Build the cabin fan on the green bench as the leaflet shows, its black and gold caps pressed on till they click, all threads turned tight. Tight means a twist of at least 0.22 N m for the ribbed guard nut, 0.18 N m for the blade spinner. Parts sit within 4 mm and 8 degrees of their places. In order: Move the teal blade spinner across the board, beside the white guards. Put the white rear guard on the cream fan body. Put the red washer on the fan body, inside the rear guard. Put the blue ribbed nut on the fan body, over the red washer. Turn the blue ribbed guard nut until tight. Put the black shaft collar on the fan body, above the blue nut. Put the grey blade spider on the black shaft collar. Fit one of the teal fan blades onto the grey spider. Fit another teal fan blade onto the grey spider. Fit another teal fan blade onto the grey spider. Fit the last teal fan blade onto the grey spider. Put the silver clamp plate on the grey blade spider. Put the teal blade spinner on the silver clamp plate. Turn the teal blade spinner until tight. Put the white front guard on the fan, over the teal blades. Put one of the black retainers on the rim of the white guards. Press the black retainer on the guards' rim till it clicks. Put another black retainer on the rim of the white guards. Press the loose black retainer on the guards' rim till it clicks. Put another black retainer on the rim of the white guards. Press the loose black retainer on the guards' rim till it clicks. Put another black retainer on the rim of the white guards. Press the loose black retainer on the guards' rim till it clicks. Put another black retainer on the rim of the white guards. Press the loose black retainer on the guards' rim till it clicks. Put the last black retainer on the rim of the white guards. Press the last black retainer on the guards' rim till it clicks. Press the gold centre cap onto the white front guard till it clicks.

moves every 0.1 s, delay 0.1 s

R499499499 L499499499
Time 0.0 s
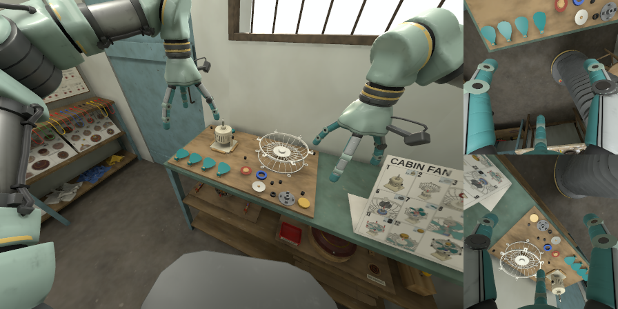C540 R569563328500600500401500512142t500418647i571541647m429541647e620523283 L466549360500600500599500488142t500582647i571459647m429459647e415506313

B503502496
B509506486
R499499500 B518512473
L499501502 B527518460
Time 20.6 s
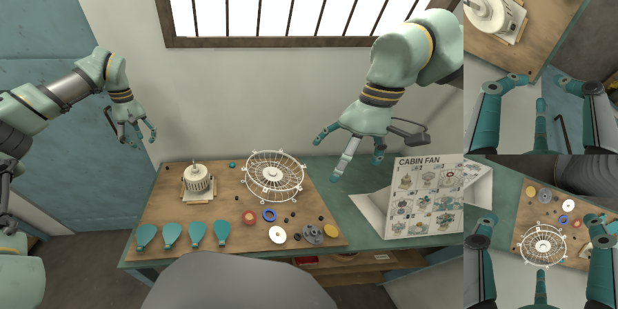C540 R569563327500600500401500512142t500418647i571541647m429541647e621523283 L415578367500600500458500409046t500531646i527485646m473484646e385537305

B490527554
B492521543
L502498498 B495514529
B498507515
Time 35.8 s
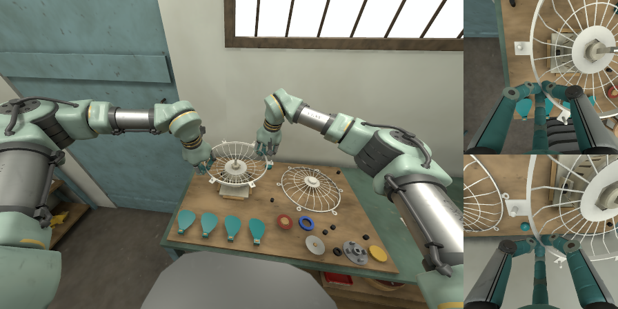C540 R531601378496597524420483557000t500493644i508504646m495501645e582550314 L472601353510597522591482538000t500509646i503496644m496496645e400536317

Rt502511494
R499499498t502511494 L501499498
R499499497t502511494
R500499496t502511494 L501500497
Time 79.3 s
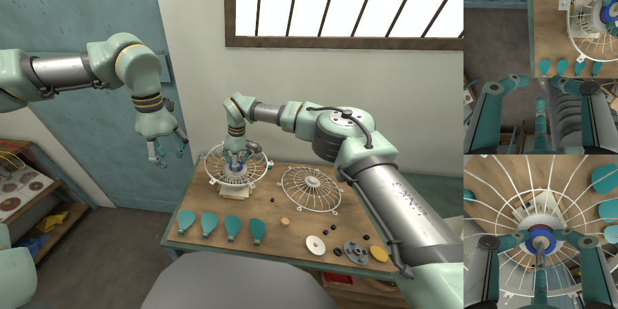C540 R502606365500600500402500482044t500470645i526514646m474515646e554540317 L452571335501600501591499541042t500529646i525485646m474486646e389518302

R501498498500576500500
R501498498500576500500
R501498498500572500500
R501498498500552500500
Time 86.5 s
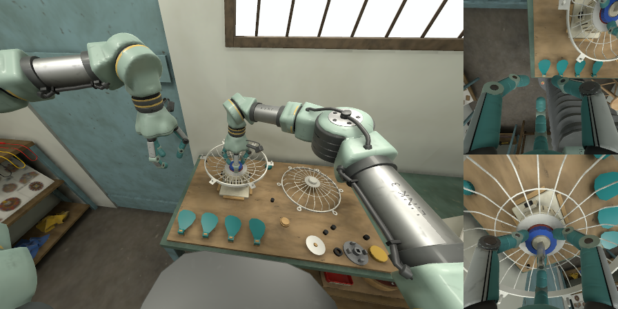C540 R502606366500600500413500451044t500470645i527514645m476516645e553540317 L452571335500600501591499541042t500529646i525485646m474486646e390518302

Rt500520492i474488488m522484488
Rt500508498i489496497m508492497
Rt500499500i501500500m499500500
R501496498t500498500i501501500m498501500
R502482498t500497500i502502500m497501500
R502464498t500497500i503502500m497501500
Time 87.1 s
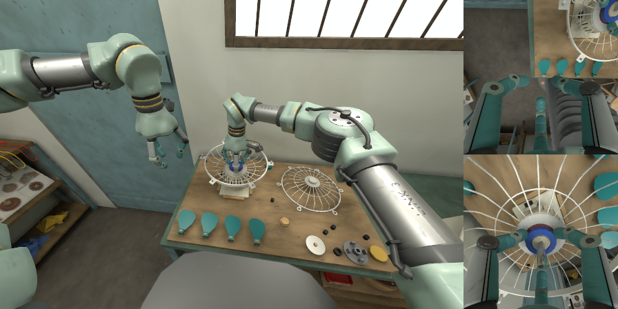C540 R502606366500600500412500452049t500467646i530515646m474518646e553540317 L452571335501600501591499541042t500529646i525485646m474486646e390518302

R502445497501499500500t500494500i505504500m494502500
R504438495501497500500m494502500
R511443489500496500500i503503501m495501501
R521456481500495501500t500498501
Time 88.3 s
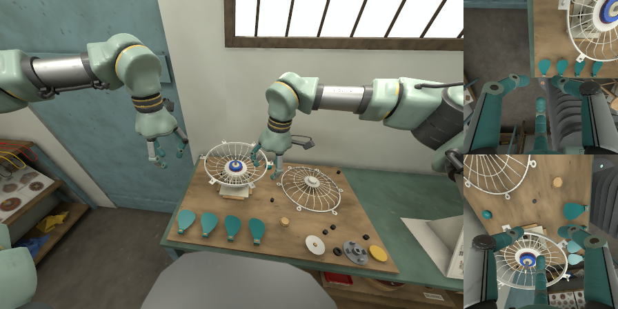C540 R531589342499600501425500434064t500460647i535520647m466520647e590524306 L452571335501600501591499541042t500529646i525485646m474486646e389518302

R549530458500489501500
R549531459500489500500
R548532459500489500500
R547533459500490500500
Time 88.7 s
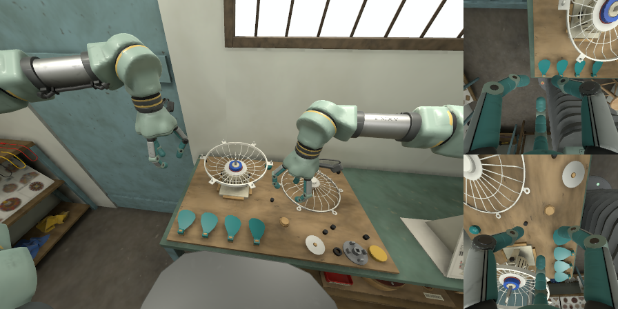C540 R548599329498600501433499425064t500460647i535520647m466520647e609531297 L452571335501600501591499541042t500529646i525485646m474486646e389518302

R546534460500490500500
R546534460500490500500
R546534461500490501500
R546535461500491501500
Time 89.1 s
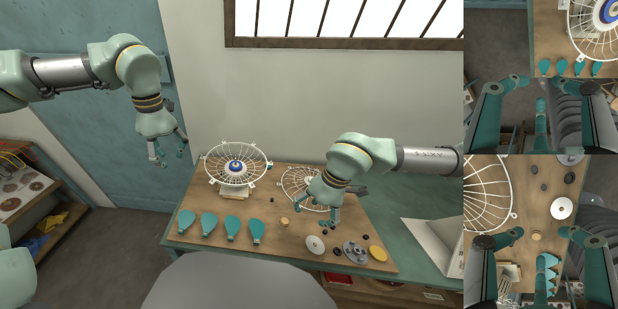C540 R566613314497600501444499417064t500460647i535520647m466520647e628540279 L452571336501600501591499541042t500529646i525485646m474486646e389518302

R546536461500491500500
R544536462500492500500
R538533466500493500500
R530529473500495500500
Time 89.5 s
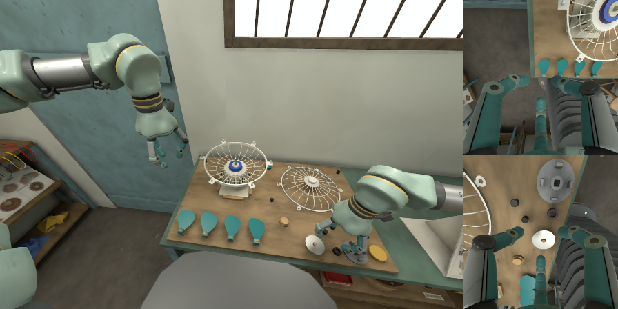C540 R579624303496600501452499412064t500460647i535520647m466520647e636546266 L452571336500600501591499541042t500529646i525485646m474486646e389518303

R519519483
R509509491
R502502497
hold
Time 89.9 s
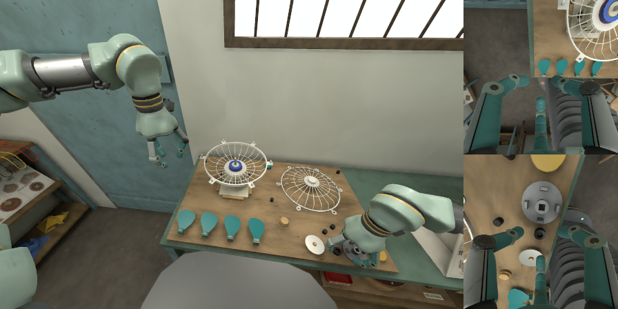C540 R586631298496600501455499411064t500460647i535520647m466520647e641551255 L452571336500600501591499541042t500529646i525485646m474486646e389518303

hold
hold
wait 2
R498498500
hold
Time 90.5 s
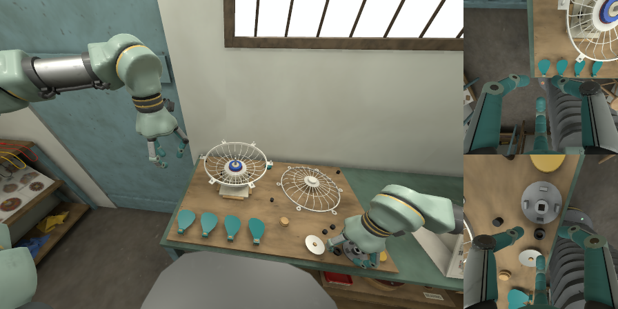C540 R586631298496600501455499411064t500460647i535520647m466520647e640551256 L452571336500600501591499541042t500529646i525485646m474486646e389518303

hold
R499499500
hold
hold
R500507499500499500500t500509500i493496500m508496500
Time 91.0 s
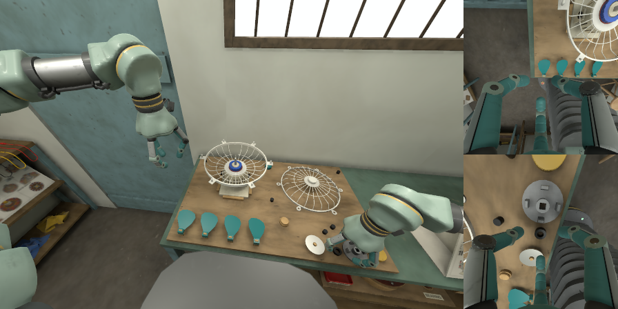C540 R585631298496600501455499411064t500460647i535520647m466520647e640551256 L452571336500600501591499541042t500529646i525485646m474486646e389518303

R500515500t500513500i489494500m511494500
R500519500t500513500i489494500m511494500
R499517500500499499500t500513500i489494500m511494500
R499511499t500513500i489494500m511493500e498501508
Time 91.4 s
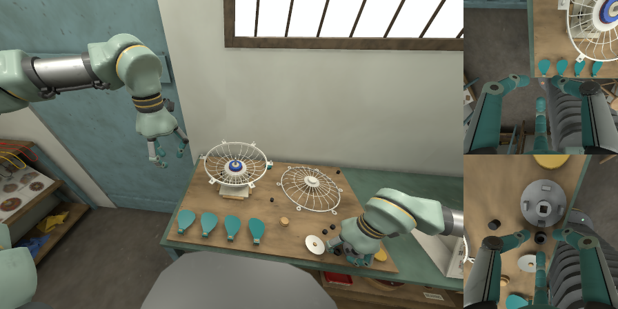C540 R586636299496600500455499411040t500473647i525514647m476514647e640552257 L452571336500600501591499541042t500529646i525485646m474486646e389518303

Rt500506500i490494500m510494500e498499506
Rt500505499i495497499m506497499
Ri499499499m502499499
Rt500507497i494497497m507496496
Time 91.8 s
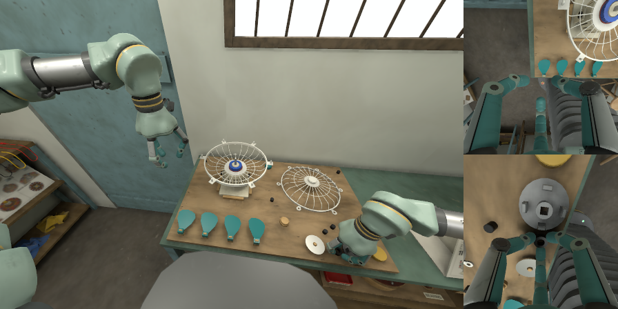C540 R585637299497600500456499410021t500482647i517509647m484509647e640552259 L452570336500600501591499541042t500529646i525485646m474486646e389518303

Rt500511495i487493494m513492493
Rt500514494i483491491m516490491
hold
Rt500513494i485492492
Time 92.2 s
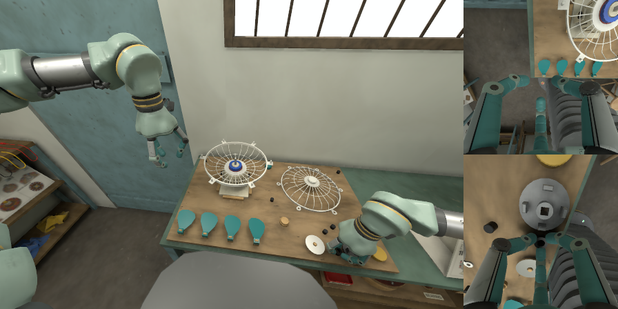C540 R585637298497600500456499410018t500484646i515509646m485509646e639552259 L452570336500600501591499541042t500529646i525485646m474486646e389518303

hold
Ri486491492
R499496500
R498484501
R494468504
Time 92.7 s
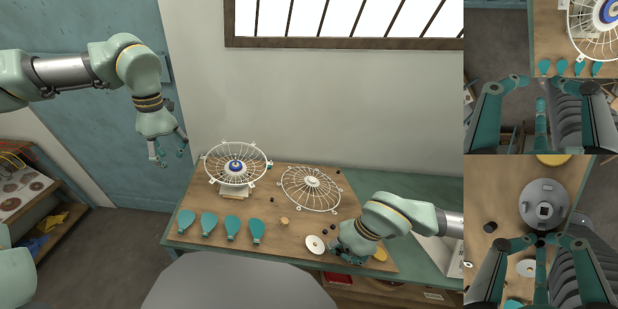C540 R585637298497600500456499410018t500484646i515509646m485509646e639552259 L452570336500600501591499541042t500529646i525485646m474486646e389518303

R486456510
R477450518
R467452525
R461456531
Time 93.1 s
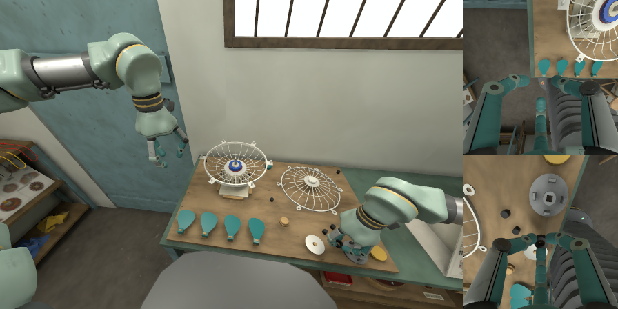C540 R580623303497600501456499410018t500484646i515509646m486509646e637545265 L452570336500600501591499541042t500529646i525485646m474486646e389518303

R457462534e470475551
R455465535
R454468536
R453471537
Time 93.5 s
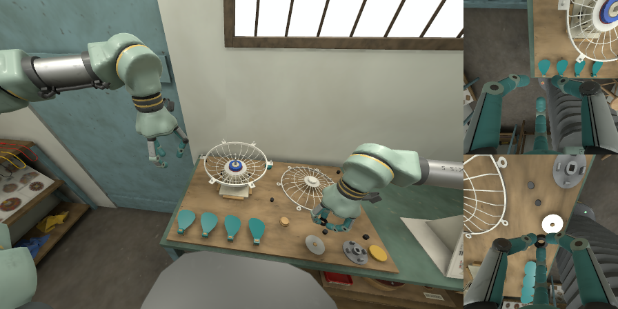C540 R568612313497600500456499410018t500484646i515509646m486509646e629539277 L452571336500600501591499541042t500529646i525485646m474486646e389518303

R452473537
R452474538
R452475538
R452477538
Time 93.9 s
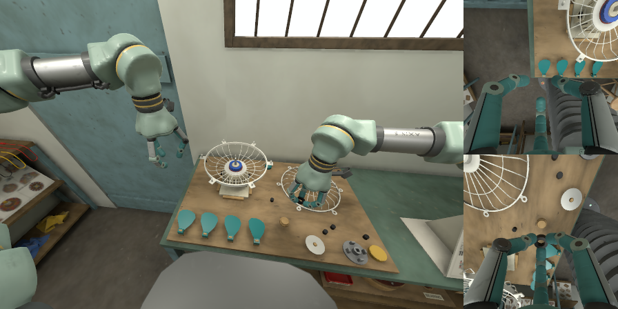C540 R550601327497600500456499410018t500484646i515509646m486509646e611532296 L452571336500600501591499541042t500529646i525485646m474486646e389518302

R451478538
R451479539
R451479539
R451480539
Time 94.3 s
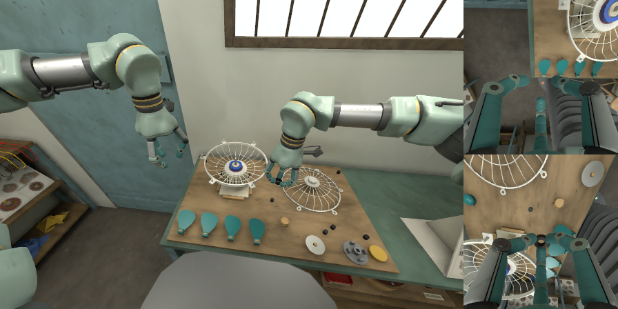C540 R533594340497600500456498410018t500484646i515509646m486509646e593528306 L452571335500600501591499541042t500529646i525485646m474486646e389518302

R451482539
R451483539
R451486540m514489491
R453491538
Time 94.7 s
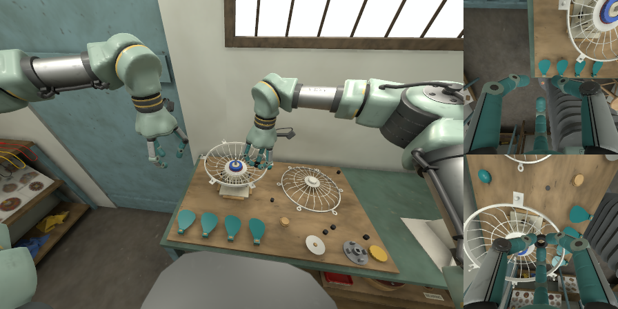C540 R516588354497600500456498410018t500484646i515509646m486509646e571526313 L452571335500600501591499541042t500529646i525485646m474486646e389518302

R461501532
R471509523
R484509513
hold
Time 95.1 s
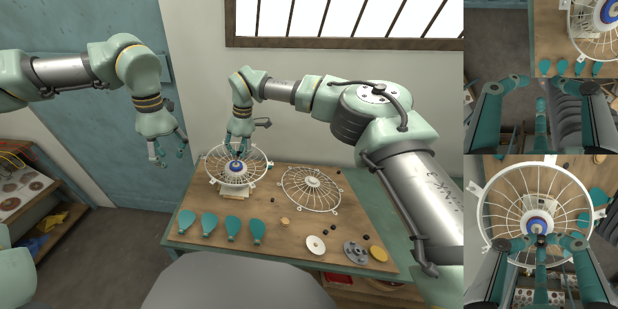C540 R503589365497600500456498410017t500484646i515510646m486508646e554529315 L452571335501600501591499541042t500529646i525485646m474486646e390518302

hold
R501499498
hold
hold
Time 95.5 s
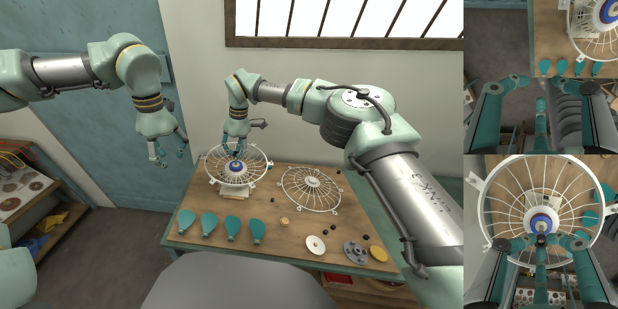C540 R501590366497600500456499410017t500484646i515510646m486508646e553529315 L452571335500600501591499541042t500529646i525485646m474486646e389518302

hold
Rt500514493i487490492m513490492
R502499498
R503499498
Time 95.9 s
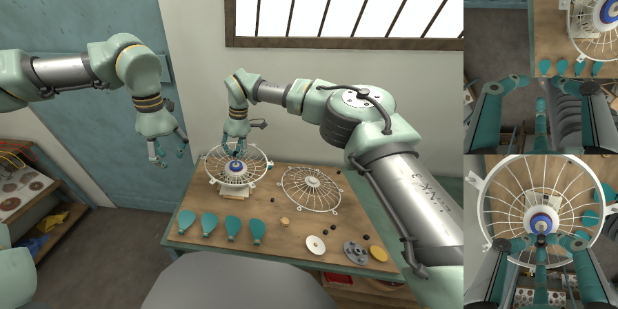C540 R501590366497600500456499410017t500484646i515509646m486509646e554529315 L452571335501600501591499541042t500529646i525485646m474486646e390518302

hold
hold
R501499498
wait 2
R501499498501500499500
R500499498502500497500
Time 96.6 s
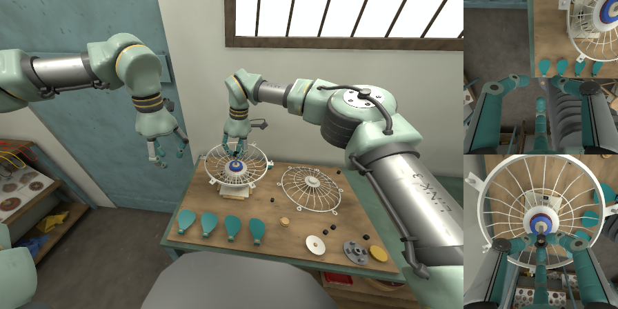C540 R502590366497600501456499410017t500484646i515509646m486509646e554529315 L452571335501600501591499541042t500529646i525485646m474486646e390518302

R500499498503500497500
R500501497
R501504498
R502506498
